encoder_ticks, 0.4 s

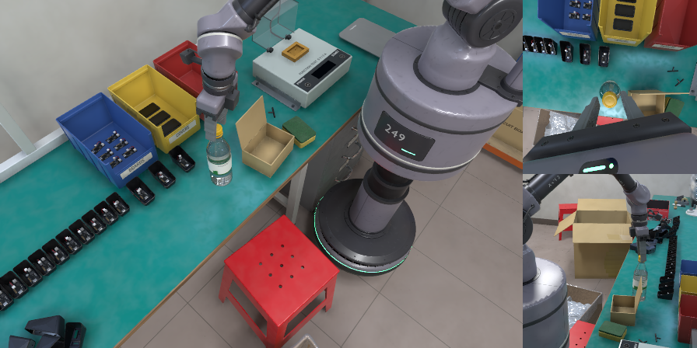R joints 35 49 84 -20 49 -153, 478 -343 970, 2 -12 -99, -94 -34 2, 46. Torso joints 221. Camera 861 122 1644, -43 -36 -83, -66 75 2
2447,2609,3001,1817,2603,310,46,221

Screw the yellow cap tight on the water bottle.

2472,2649,2914,1862,2727,161,46,221
